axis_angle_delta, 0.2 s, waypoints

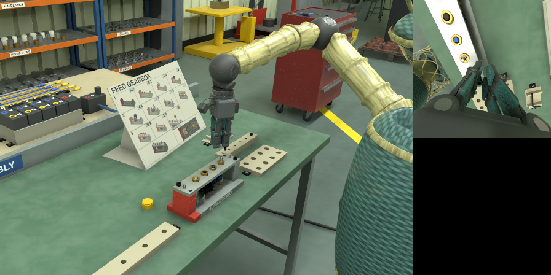R 588 69 968, 0 -1 -100, 83 -56 1, 12. Base. Camera -40 1022 1527, 52 -73 -44, -80 -60 4

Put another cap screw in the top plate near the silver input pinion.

position: -0.1 0.2 -1.0; rotation: 0.92 -0.15 0.35 0.4; gripper: 0.0
base: 0.0 0.0 0.0
